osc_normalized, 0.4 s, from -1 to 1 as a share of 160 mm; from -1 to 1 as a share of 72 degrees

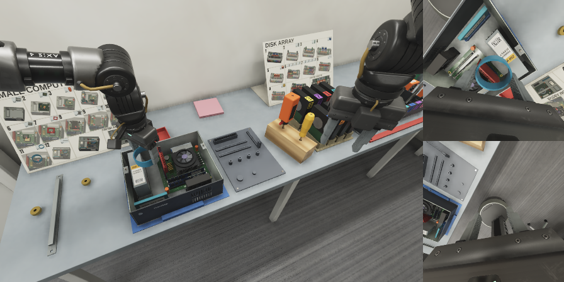R 430 -309 307, 0 0 -100, -41 -91 0, 56. L 548 179 150, 0 0 -100, 57 82 0, 71. Base. Head -3 47. Camera 130 -4 648, 68 -3 -73, -5 -100 0

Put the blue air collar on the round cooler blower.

[0.000, 0.000, 0.000, 0.000, 0.000, 0.000, -0.01, 0.248, -0.490, -0.100, 0.005, 0.005, -0.053, -0.14, 0.000, 0.000, 0.000, 0.000, 0.000]
